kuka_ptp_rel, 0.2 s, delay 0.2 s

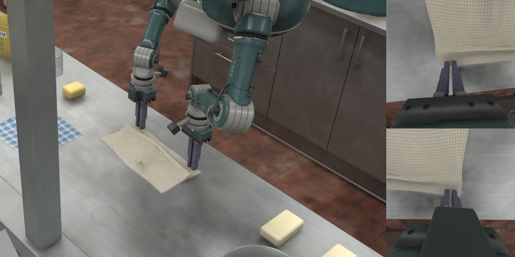R joints 50 16 -108 71 -124 55 -147, 270 -81 15, 0 0 -100, 65 -76 0, 7. L joints 6 31 -76 104 13 -76 -65, 112 103 15, 0 0 -100, 65 -76 0, 6. Torso joints 828. Camera 226 1473 1077, -6 -82 -56, -100 1 9

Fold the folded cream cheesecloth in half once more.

R: PTP_REL {A1 0.72, A2 -0.44, A3 -0.19, A4 6.78, A5 -2.87, A6 3.81, A7 6.61}
R: GRIP(55.6)
L: PTP_REL {A1 4.31, A2 -0.32, A3 3.01, A4 1.39, A5 6.69, A6 -3.39, A7 -2.75}
L: GRIP(45.8)
